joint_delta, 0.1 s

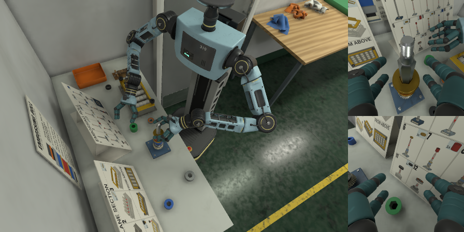R joints 11 48 -41 117 17 -38 122, 517 -137 886, 74 38 -56, 46 -89 0, 70, tips 19 -43 131, 19 43 131, -19 43 131, -19 -43 131. L joints 27 55 -51 125 42 -37 106, 481 71 953, 57 -62 -54, -73 -68 0, 70, tips 19 43 131, 19 -43 131, -19 -42 131, -19 42 131. Torso joints 730. Base. Camera 872 421 1893, -46 -31 -83, -64 76 7

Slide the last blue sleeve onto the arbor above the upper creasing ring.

R500500500500500500500501t500500500i500500500m500500500r500500500 L499504501503502501500501t500500500i500500500m500499500r500501500 B500500500
